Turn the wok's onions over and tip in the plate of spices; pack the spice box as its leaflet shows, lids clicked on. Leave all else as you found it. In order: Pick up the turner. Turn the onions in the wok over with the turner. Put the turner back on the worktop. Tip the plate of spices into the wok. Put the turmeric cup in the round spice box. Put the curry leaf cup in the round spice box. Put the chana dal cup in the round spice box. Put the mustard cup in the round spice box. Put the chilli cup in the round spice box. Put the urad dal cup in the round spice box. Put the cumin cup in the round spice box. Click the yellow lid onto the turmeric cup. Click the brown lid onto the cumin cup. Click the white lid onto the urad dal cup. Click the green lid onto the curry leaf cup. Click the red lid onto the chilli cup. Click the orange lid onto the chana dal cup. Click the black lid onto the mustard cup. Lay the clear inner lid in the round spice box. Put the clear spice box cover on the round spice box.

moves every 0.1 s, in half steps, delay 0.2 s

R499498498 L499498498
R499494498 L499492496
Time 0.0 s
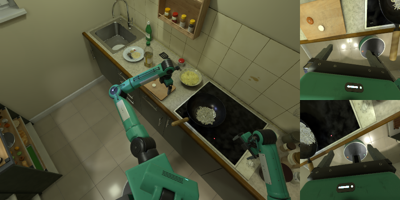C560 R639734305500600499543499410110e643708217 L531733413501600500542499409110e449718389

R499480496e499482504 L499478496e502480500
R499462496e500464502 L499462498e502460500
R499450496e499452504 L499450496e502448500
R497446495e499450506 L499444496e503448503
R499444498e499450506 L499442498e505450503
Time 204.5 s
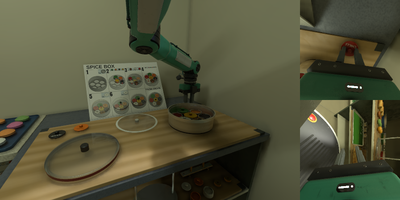C518 R541655268431555547464417543034e628546234 L553574441500600500592500538027e496485376

L502498498500500502472
hold
hold
hold
L499492496
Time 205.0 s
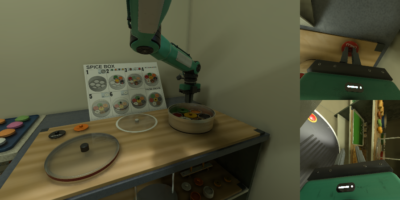C518 R541655268431555547464417543034e628546234 L554574441500600500592500538013e497486376

L499478496
L500450498
L500422498e477462511
L494410487e461454509
L483410468
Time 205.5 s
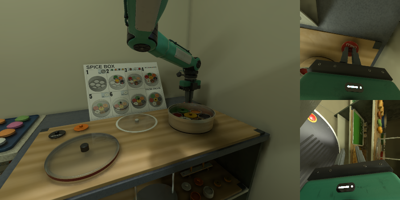C518 R541655268431555547464417543034e628546234 L554567441500600500592500538012e494484377

L470432444
L459462423
L453486410
L452496406e419492467
L452500406e422490464
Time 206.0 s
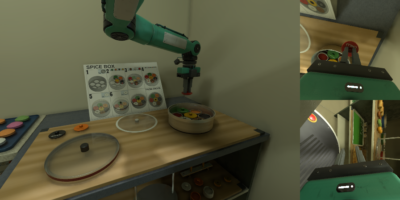C518 R541655268431555547464417543034e629547234 L546550428500600501593500538012e476474375

L452502404e426490462
L453508408e432494461
L456520413e440500460
L464524428e455500468
L475520449
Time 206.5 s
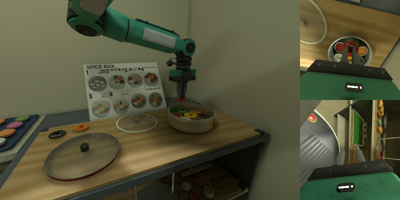C518 R541655268431555547464417543034e629546234 L533551404500600501593500538012e455472365

L488512471
hold
hold
hold
hold
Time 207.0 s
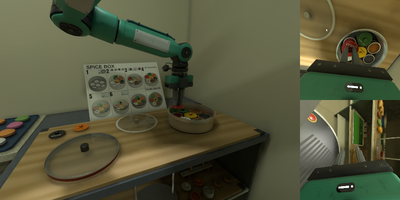C518 R541655268431555547464417543034e629546234 L529555395500600500592500538012e448472360

hold
hold
L500510498
L498526498
L498538498
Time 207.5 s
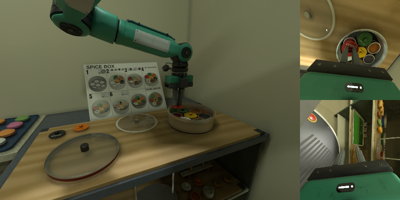C518 R541655268431555547464417543034e629546234 L529555395500600500593500538012e448472360

L500542498
L502536498
L504526497
L502520498
L501520496500500498500
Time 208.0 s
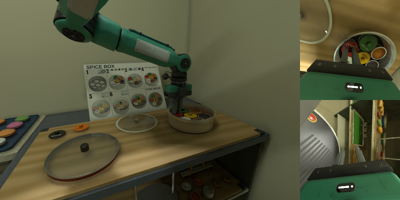C518 R541655268431555547464417543034e629547234 L528565395499600500593501538012e450476360

hold
L500520498
hold
hold
L500520498500500500515
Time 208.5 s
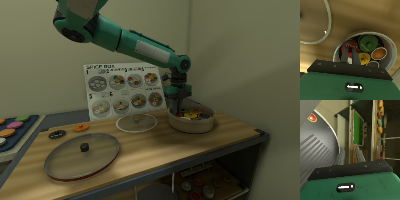C518 R541655268431555547464417542034e629546234 L528566395500600500592500538012e450477360

hold
L499520496
hold
L499510496
L499494496
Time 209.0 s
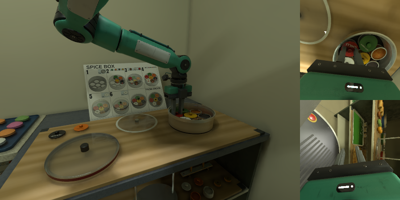C518 R541655268431555547464417542034e629546234 L529566395500600500592500538025e450477360

L491466495
L481430495e473460492
L456428490
L423458486
L397486486
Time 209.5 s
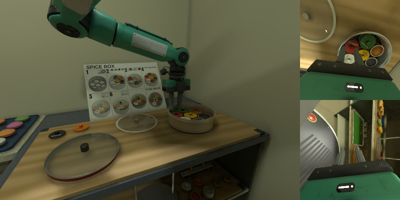C518 R541655268431555547464417543034e629547234 L526559395500600500593500538027e447473359

L391496485
L391498485
L393498485
L393498485
L391498485498500500500
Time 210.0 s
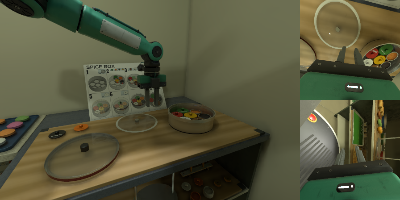C518 R541655268431555547464417543034e629546234 L498554391500600500593499538027e430463344

L391498485
L391500485
L391500485
L391498485
L393498485
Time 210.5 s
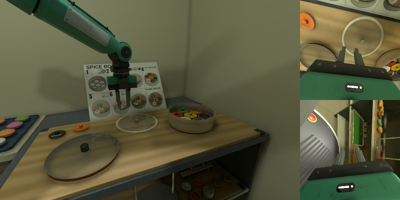C518 R541655268431555547464417543034e629546234 L468554388500600500593500538027e419453327

L393498483
L391498485
L391498485e490482469
L405514487e493494481
L432538489500500500500
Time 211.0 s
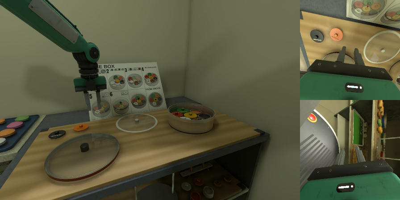C518 R541655268431555547464417543034e629546234 L441553385500600500593500538027e414444315

L461552493
L483548496
L498530498
hold
L501500496
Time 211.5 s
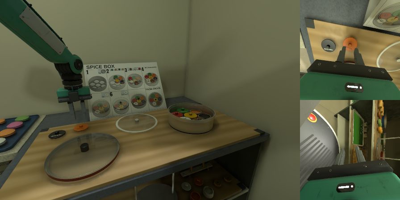C518 R541655268431555547464417543034e629546234 L424564383500600500593500538027e414445316

hold
L502498498
hold
hold
hold
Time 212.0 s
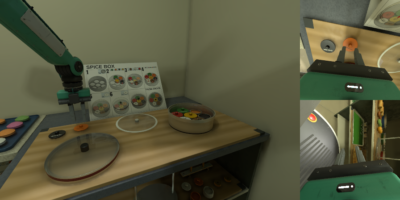C518 R541655268431555547464417543034e629546234 L424565383500600500593500538027e414446316

hold
L500512500
L500526502
L500534502
L500530500
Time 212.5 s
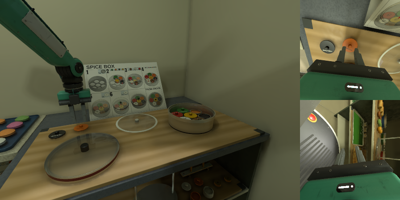C518 R541655268431555547464417543034e629546234 L424567383500600500593500538027e414446317

L502518498
hold
hold
hold
L502498498500500500472
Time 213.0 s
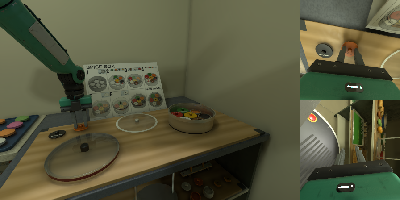C518 R541655268431555547464417543034e629546234 L424573383500600500593500538027e416450321

hold
hold
hold
L502494498
L500482498
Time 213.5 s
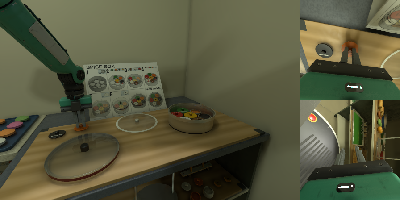C518 R541655268431555547464417543034e629546234 L424573383500600500593500538012e416450321

L500462498
L504432499
L512412500
L541418502
L572440508
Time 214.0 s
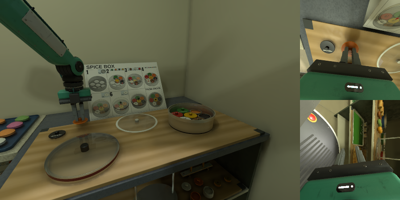C518 R541655268431555547464417543034e629546234 L424565384500600500593500538012e414446317

L593468515
L603488516
L607498517
L607498517
L609498515
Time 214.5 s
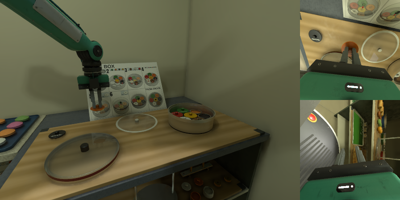C518 R541655268431555547464417543034e629546234 L446552387500600500593500538012e414445316

L609496515
L607496515
L607496515502500500500
L607498515e537530561
L607498515e543532565
